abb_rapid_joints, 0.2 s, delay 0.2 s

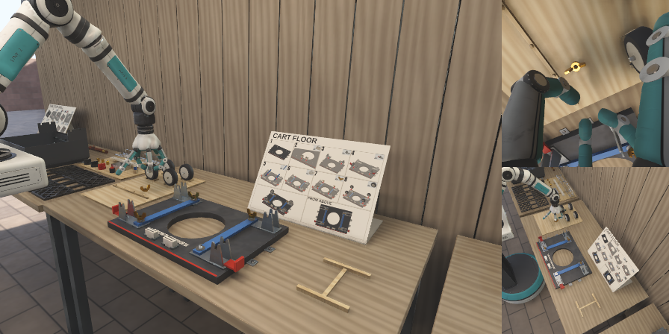R joints -3 32 109 -1 40 87, 564 24 101, 0 -1 -100, 11 -99 1, 33, tips 0 -25 132, 109 -35 132, 15 20 132, -14 20 132, -113 -36 129. Torso joints 693. Base. Camera -150 -1007 464, 77 57 -28, 60 -80 1
MoveAbsJ [-3.0,31.7,109.0,-0.9,39.5,87.3], vmax, fine, tool0;
g_MoveTo 33.3;
Set_thumb [0.0,-24.6,132.2];
Set_index [109.3,-35.4,132.4];
Set_middle [14.7,20.2,132.4];
Set_ring [-14.4,19.8,132.4];
Set_little [-112.6,-36.4,129.5];
Set_torso [692.6];
Set_base [0.0,0.0,0.0];

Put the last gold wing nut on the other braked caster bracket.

MoveAbsJ [-6.7,38.0,108.0,-0.3,33.9,95.3], vmax, fine, tool0;
g_MoveTo 33.6;
Set_thumb [0.0,-24.5,132.2];
Set_index [113.1,-36.7,128.7];
Set_middle [14.4,19.8,132.3];
Set_ring [-14.6,19.5,132.0];
Set_little [-112.5,-36.4,129.6];
Set_base [0.0,0.1,0.0];
